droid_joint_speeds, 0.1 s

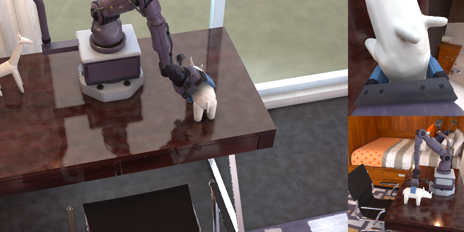R joints -21 45 15 133 125 33 -95, 221 286 86, -1 69 -72, -1 72 69, 77. Camera 1619 -196 1470, -67 18 -72, 25 97 2

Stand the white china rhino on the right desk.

[0.09, -0.26, 0.11, 0.08, -0.19, -0.11, 0.27, 0.28]
